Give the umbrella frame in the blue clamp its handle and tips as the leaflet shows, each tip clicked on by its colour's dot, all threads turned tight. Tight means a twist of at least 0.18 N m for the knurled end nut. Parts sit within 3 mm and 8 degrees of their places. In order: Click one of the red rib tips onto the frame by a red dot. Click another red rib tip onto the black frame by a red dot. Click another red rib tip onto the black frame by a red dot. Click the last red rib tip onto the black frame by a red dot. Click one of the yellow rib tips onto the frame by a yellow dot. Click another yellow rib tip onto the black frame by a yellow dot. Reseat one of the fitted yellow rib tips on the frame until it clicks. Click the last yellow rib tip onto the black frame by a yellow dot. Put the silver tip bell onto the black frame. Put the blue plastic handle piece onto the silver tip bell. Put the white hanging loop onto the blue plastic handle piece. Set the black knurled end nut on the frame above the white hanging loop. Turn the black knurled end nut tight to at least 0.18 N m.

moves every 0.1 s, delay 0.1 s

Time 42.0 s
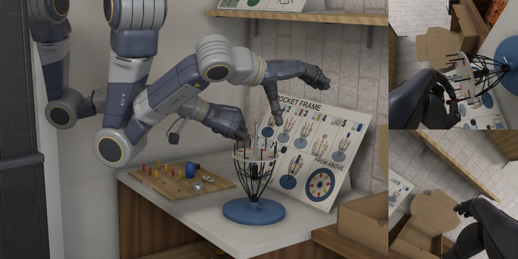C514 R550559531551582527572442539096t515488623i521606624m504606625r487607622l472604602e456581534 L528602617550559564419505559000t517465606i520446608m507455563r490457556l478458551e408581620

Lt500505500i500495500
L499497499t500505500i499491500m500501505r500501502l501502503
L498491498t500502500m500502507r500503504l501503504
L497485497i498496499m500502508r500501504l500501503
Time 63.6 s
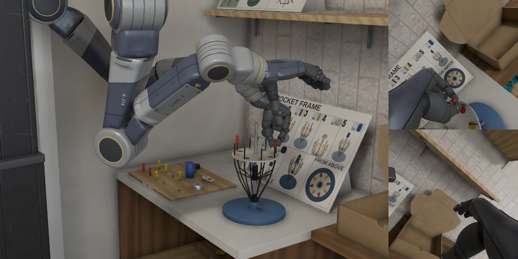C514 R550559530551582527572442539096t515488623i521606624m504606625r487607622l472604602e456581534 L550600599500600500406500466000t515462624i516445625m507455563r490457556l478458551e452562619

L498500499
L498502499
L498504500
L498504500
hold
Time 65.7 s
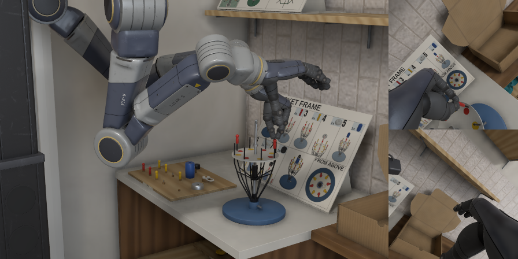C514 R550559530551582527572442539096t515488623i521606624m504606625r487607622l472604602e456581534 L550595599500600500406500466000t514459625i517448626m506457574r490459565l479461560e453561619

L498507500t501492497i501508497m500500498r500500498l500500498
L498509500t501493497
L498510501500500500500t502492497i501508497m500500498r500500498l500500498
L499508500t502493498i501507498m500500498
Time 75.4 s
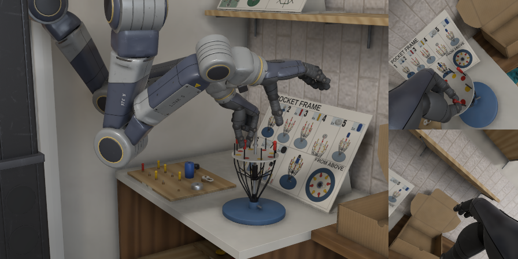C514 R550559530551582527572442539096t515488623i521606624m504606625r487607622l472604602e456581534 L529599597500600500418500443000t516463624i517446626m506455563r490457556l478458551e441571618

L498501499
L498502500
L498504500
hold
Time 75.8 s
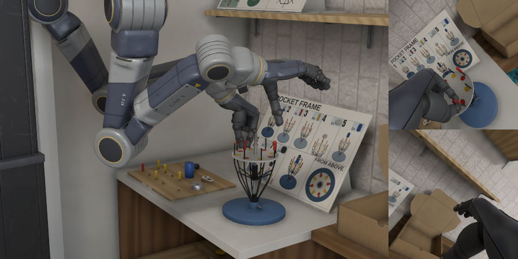C514 R550559530551582527572442539096t515488623i521606624m504606625r487607622l472604602e456581534 L529600597500600500418500443000t515463624i517446626m506455563r490457556l478458551e440572618

hold
hold
Lt501492498i501508498
L498500500t500499500i500500501
Lt500502500i500499500
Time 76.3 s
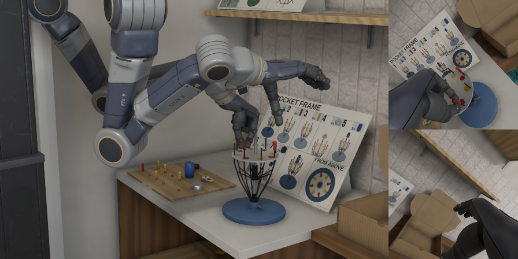C514 R550559530551582527572442539096t515488623i521606624m504606625r487607622l472604602e456581534 L529600597500600500418500443000t515463625i517445627m506455563r490457556l478458551e440572618

L499498500t500503500i500498499
L499493500t500504500i500497499
L499487500t500494500i500503499m500501511r500503510l501503509
L499484499t500494500i499501500
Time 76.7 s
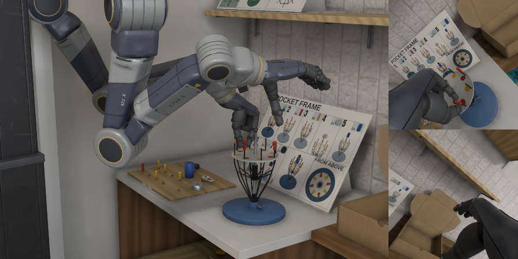C514 R550559531551582527572443539096t515488623i521606624m504606625r487607622l472604602e456581534 L529597597500600500418500443001t515466625i517443626m506456565r490458558l478459552e441571618

L499485499t500493500i499500500
Lt501492497i501508497l500500502
L499498500t501491497i502511497m500500499r500499498l500499499
L499501500t501491497i502511497m500500497l500499498
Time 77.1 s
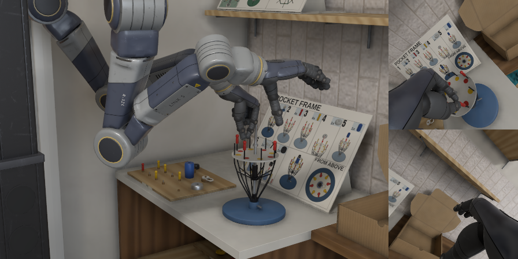C514 R550559530551582527572442539096t515488623i521606624m504606625r487607622l472604602e456581534 L529594596500600500418500443000t515458624i517447625m506457574r490460566l479461559e443570618

L498502500t501491497i502511497r500500497l501500497
L498504500t501489496i502511496m500500497r500500497l500500498
L499505500t501488495i502513495r500499498l500500498
L499505500t501490496i501510496m500500497r500500497l500500498
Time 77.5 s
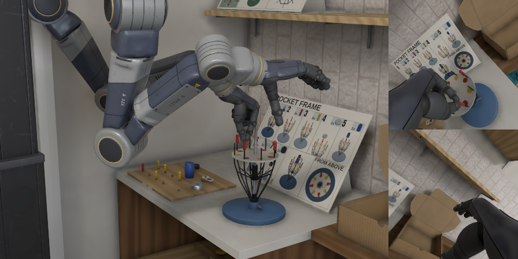C514 R550559530551582527572442539096t515488623i521606624m504606625r487607622l472604602e456581534 L529595596500600500418500443000t515457623i518450625m506456570r490459562l478460556e442571618

L499506500t500494498i499506498m500500497r500500497l501499498
L498508500t501494498i500506497r500499498
L498510500t502493498i501507497m500499500r500499500
Lt502491497i501509496m500500501l500500501
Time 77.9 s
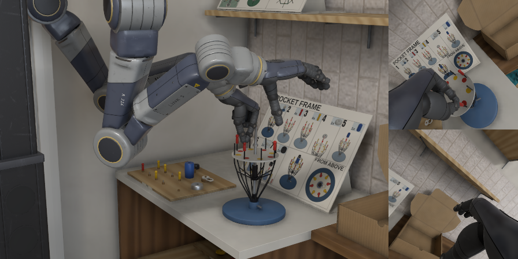C514 R549559530551582527572442539096t515488623i521606624m504606625r487607622l472604602e456581534 L529597596501600500418501443000t514457623i518450625m506456567r490459560l479460554e442571617

L498506501t502490497i501509497r500500501
Lt502494498i500506498
Lt502495499i501505499m500500501r500500501
L498504501i501505498r500500501l500500501
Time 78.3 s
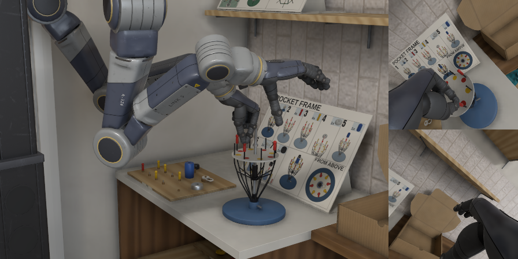C514 R549559530551582527572442539096t515488623i521606624m504606625r487607622l472604602e456581534 L530597596501600500418501443000t513457623i517450625m506456568r490459561l479460555e442571617

L497496501t502499499i500501499m500500502r500500502e502498504
L495488505t502506500i499493500m500500504r500501503l501501503
L484487519t502511500i498489500m500500505r500502503
L472491533t502510501r500501503l500501503
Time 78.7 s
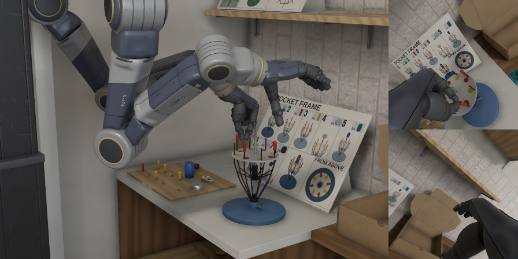C514 R550560531551582527572443539096t515488623i521606624m504606625r487607622l472604602e456582533 L527593600500600500418500443000t514462624i516444625m506456572r490460564l479461558e440571620

L465498541i499493501l500500502
L464502543
L465506543
L466508543
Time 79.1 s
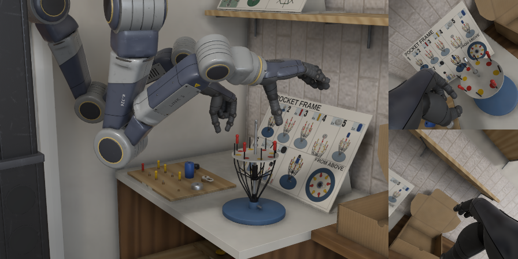C514 R549559531551582527572442539096t515488623i521606624m504606625r487607622l472604602e456582533 L512594618500600500418500443007t515469624i515438626m506456574r490460566l479461560e422579621

L467510542e462511488
L467511542
L466512542
L466512542
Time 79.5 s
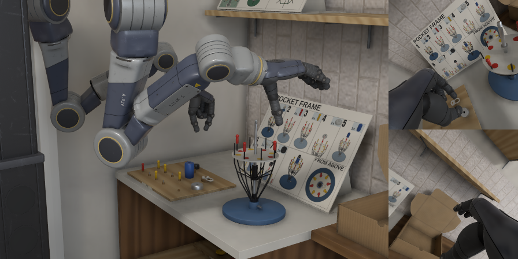C514 R550559531551582527572442539096t515488623i521606624m504606625r487607622l472604602e456581534 L498599637500600500418500443007t515469624i515438626m506456574r490460566l479461560e407583613

L466512542
L467512542
L467512542
L466512542
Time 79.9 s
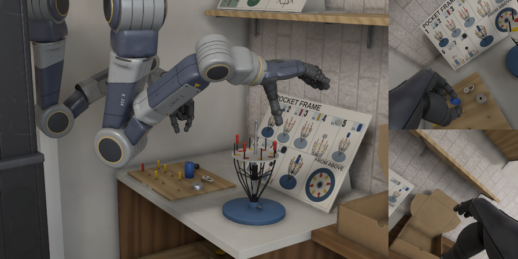C514 R549559531551582527572442539096t515488623i521606624m504606625r487607622l472604602e456581534 L484604655500600500418500443007t515469624i515438626m506456574r490460566l479461560e402585604

L466512542
L466512542
L466512542
L466511542
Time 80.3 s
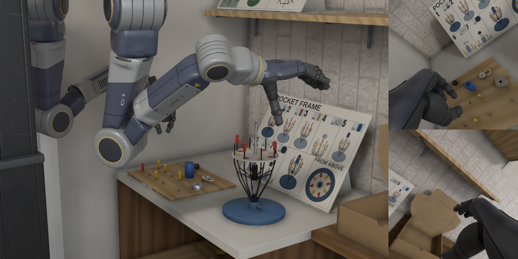C514 R549559531551582527572442539096t515488623i521606624m504606625r487607622l472604602e456581534 L468610676500600500418500443007t515469624i515438626m506456574r490460566l479461560e401584605

L467513541
L469517538e495498517
L476525530e494498512
L483534520
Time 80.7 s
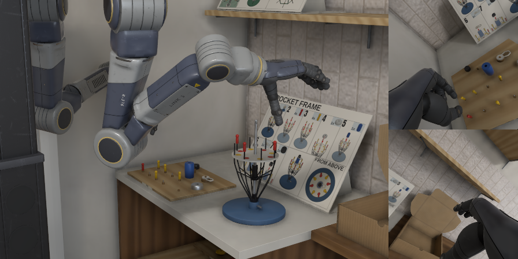C514 R549559531551582527572442539096t515488623i521606624m504606625r487607622l472604602e456582533 L457618691500600499418500443007t515469624i515438626m506456574r490460566l479461560e400584612

L491539509
L496539502
L499533499
L500524499
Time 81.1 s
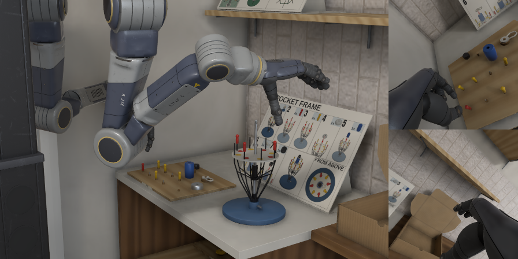C514 R549559531551582527572442539096t515488623i521606624m504606625r487607622l472604602e456582534 L454634693500600499417500444007t515469624i515438626m506456574r490460566l479461560e400584611

L500512499
L500503499
hold
hold
hold
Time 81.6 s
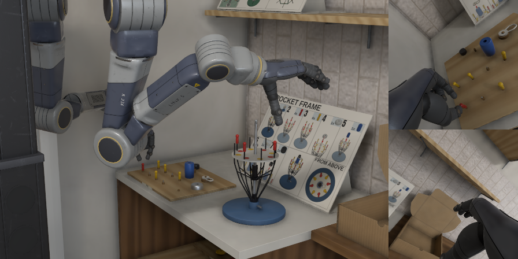C514 R549559531551582527572442539096t515488623i521606624m504606625r487607622l472604602e456582534 L455638693500600500418500443007t515469624i515438626m506456574r490460566l479461560e400584611

hold
L500499499
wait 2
L498506499
L497513499
L497515499
L499513499t500495500i501506500
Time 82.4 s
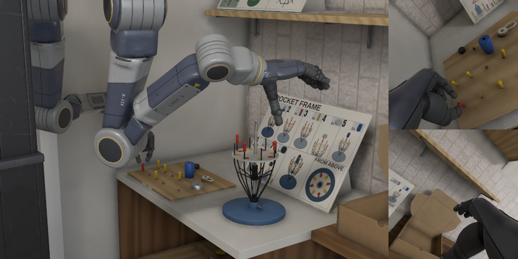C514 R549559531551582527572442539096t515488623i521606624m504606625r487607622l472604602e456582534 L454641693500600500418500443007t515469624i515438626m506456574r490460566l479461560e400584611

L499508499t500494500
L500503499i501507500
L500500499t500495500i501507500
Lt500499499i500503499
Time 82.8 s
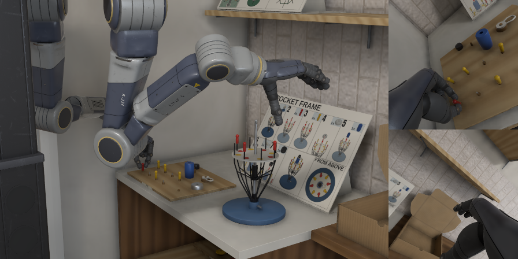C514 R549559531551582527572442539096t515488623i521606624m504606625r487607622l472604602e456582534 L454644693500600500418500443000t515464625i516443626m506456574r490460566l479461560e400584611

Lt501494498i501507497m500500499r500500499l500500499
Lt501490496i501510495m500500497r500500497l500500497
L499498499t501489496i502510496l501500497
L499491499t501489496m500500497r500500497
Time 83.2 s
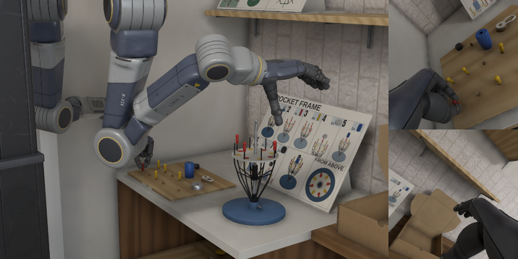C514 R549559531551582527572442539096t515488623i521606624m504606625r487607622l472604602e456582534 L454644693500600500417500443000t515463624i516445625m506456572r490460564l479461558e400584611

L500482499i502510497m500500497r500500497l501499498
L502470497i501511496m500500497l500500498
L507460493500501500500i501512496m500500497r500500497l500500498
L519461485500502500500t502489497i502513495m500500497r500500497l500500498
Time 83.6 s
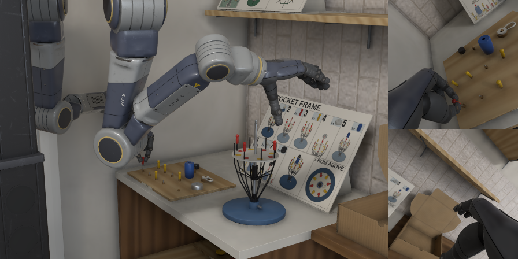C514 R549559531551582527572442539096t515488623i521606624m504606625r487607622l472604602e456582534 L455635692500600500418500443000t515462623i516445626m506456569r490460561l479460555e400584610

L530469476500503500500t502487496i502514495m500500497l500499498
L535475471500503500500m500500497r500499498l500499498
L537478469500503500500m500500497l500499498
L538479469500503500500r500499499
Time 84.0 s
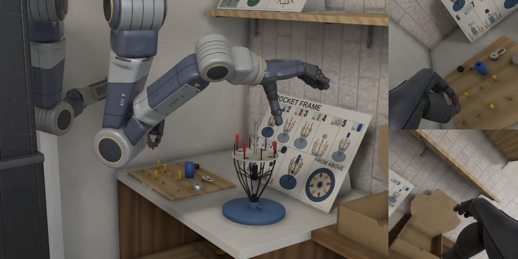C514 R549559531551582527572442539096t515488623i521606624m504606625r487607622l472604602e456582534 L470621680500600500415500447000t515463624i516445626m506456565r490460558l479459552e401584608

L538480469499503500500
L538480470499503499500m500499499r499499499l500499499e503498513
L537480470500504499500
L537480470500503500500
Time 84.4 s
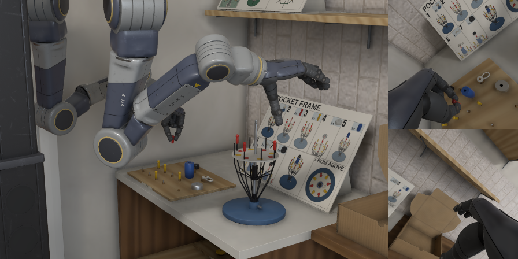C514 R549559531551582527572442539096t515488623i521606624m504606625r487607622l472604602e456582534 L486612667500600500413500452000t515463624i516445626m506455563r490459557l478458551e403583612

L538479469500503500500r500498499
L538479469500503499500
L537480469500503499500
L537480469500503500500
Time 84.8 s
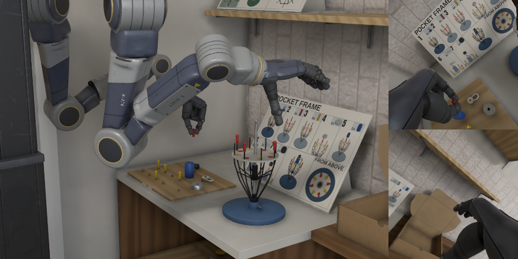C514 R550559531551582527572442539096t515488623i521606624m504606625r487607622l472604602e456582534 L501604656500600500411500455000t515463624i516445626m506455563r490457556l478458551e410581621

L537480470500503500500
L537480469499503500500
L538480469499503500500
L538482469500504499500e535481514
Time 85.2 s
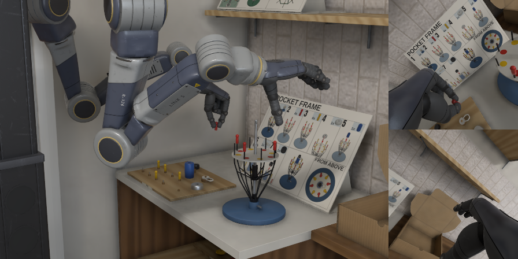C514 R550559531551582527572442539096t515488623i521606624m504606625r487607622l472604602e456582534 L517596642500600500409499459000t515463624i516445626m506455563r490457556l478458551e424575628

L538485469500503499500
L539489468500503499500
L539493467500503500500
L538498469500503500500
